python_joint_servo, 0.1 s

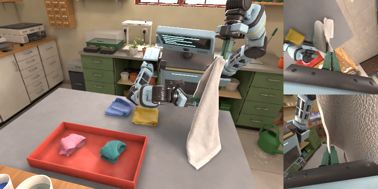R joints 103 9 -40 75 120 -85 -53, 521 58 1021, -43 87 -24, 89 45 0, 3. L joints 169 17 -84 57 -73 110 -9, 549 130 1258, 36 -9 -93, 77 59 24, 4. Torso joints 285. Base. Camera 1313 -57 1476, -85 -18 -50, -22 98 2
right.servo_j([1.794, 0.163, -0.696, 1.303, 2.086, -1.478, -0.933])
right.gripper.move(0.003)
left.servo_j([2.957, 0.297, -1.458, 0.995, -1.281, 1.915, -0.149])
left.gripper.move(0.004)
torso.move(0.285)
base.move(0.000, 0.000, 0.000)

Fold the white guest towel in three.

right.servo_j([1.774, 0.149, -0.619, 1.338, 1.997, -1.515, -0.887])
right.gripper.move(0.001)
left.servo_j([2.956, 0.308, -1.457, 1.005, -1.288, 1.905, -0.162])
left.gripper.move(0.000)
torso.move(0.286)
